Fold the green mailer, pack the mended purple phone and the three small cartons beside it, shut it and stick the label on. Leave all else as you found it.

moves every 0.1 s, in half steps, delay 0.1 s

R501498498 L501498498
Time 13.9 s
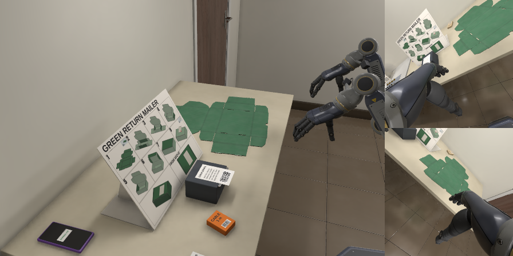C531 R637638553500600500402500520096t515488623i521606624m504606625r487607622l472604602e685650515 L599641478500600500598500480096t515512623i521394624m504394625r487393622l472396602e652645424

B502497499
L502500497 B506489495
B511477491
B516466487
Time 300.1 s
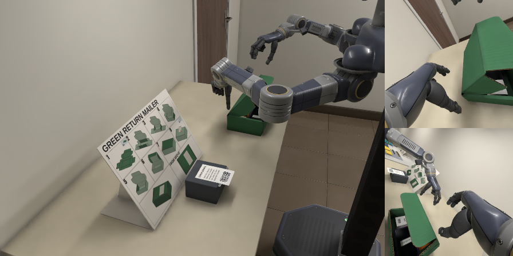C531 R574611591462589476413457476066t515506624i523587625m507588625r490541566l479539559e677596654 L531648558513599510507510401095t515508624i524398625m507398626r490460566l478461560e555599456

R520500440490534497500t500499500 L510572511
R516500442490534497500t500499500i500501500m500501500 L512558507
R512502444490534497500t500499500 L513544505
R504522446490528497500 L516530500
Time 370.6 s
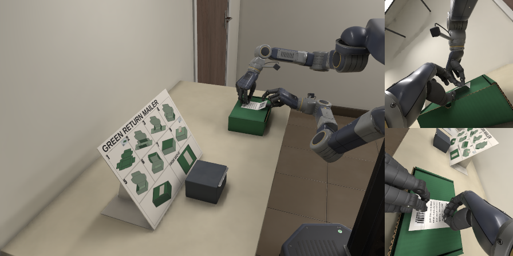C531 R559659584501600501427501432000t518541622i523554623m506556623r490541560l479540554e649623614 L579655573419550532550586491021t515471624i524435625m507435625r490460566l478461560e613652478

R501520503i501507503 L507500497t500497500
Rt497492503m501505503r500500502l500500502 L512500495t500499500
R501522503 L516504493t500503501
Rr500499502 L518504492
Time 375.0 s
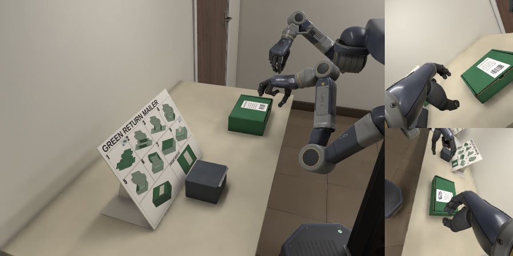C531 R598628604501600501428501431015t515532624i524562625m506562625r490540566l479539559e674621610 L573630531468593519579538452070t515496624i524411625m507411625r490460566l478461560e597651458

hold
hold
L505498499
R502498497 L507498497
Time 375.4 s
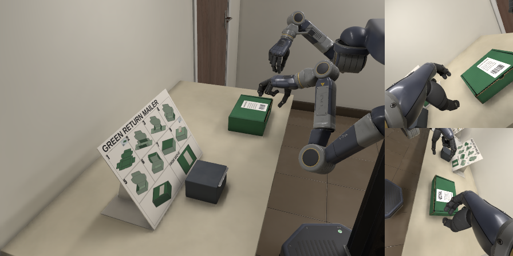C531 R598628604501600501428501431015t515532624i524562625m506562625r490540566l479539559e673621610 L573630531468593519579538452070t515496624i524411625m507411625r490460566l478461560e597651458

hold
hold
R503498502t500498500i500501500m500501500 L501494494m500499500
R511490521t500490500i500509500m500510500 L496470479t500509500i500491500m500490500
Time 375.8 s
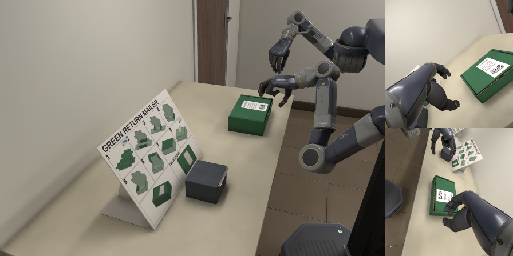C531 R598628604501600501428501431015t515532624i524562625m506562625r490540566l479539559e673621610 L573630530468593520579538452070t515496624i524411625m507411625r490460566l478461560e597651458

R518480541t500495500i500504500m500505500 L492448467t500516499i500487500m500482500
R521476550t500489500i500510500m500511500 L494460475i500488499
R521478547t500485500i500515500m500515500 L499486490i500492499
R513486529t500477500i500523500m500522500
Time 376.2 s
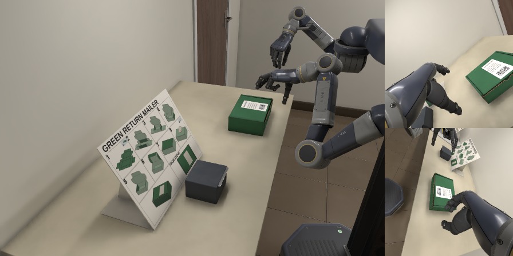C531 R601624613501600501428501431034t515522624i524571625m506572625r490540566l479539559e674619611 L571623526468593520579538452096t515511623i524397625m507394625r490460566l478461560e594647459

Rt500474500i500526500m500525500
Rt501478499i500521499m500524500
R502498497t501485498i500512499
Ri500507499
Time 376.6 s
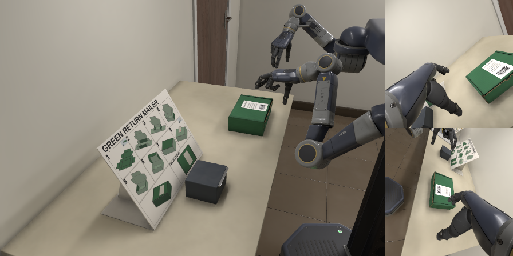C531 R602623615501600501428501431096t515491624i524603625m506605625r490540566l479539559e674617612 L571623526468593520579538452096t515512623i524395625m507393625r490460566l478461560e594647459

Rt500497499
hold
hold
R502498497
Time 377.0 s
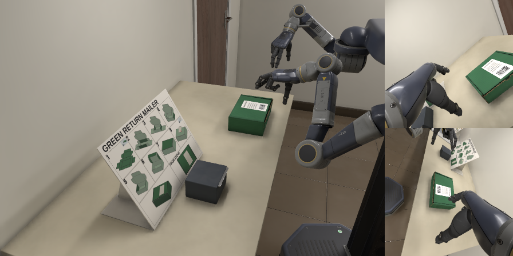C531 R602623615501600501428501431096t515488623i524604625m506606625r490540566l479539559e674617612 L571623526468593519579538452096t515512623i524395625m507393625r490460566l478461560e594647459

hold
hold
hold
hold
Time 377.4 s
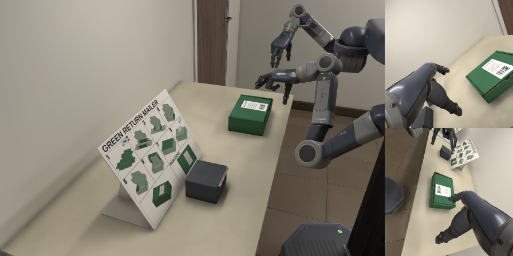C531 R602623615501600501428502431096t515488623i524604625m506606625r490540566l479539559e674617612 L571623526468593519579538452096t515512623i524395625m507393625r490460566l478461560e594647459

hold
hold
hold
hold
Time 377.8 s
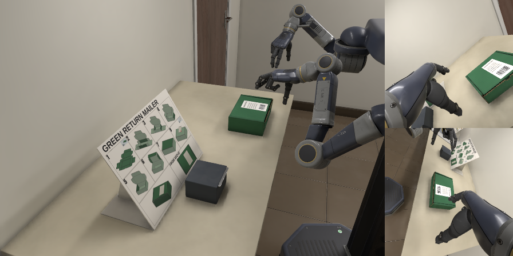C531 R602623615501600501428501431096t515488623i524604625m506606625r490540566l479539559e674617612 L571623526468593519579538452096t515512623i524395625m507393625r490460566l478461560e594647459

done
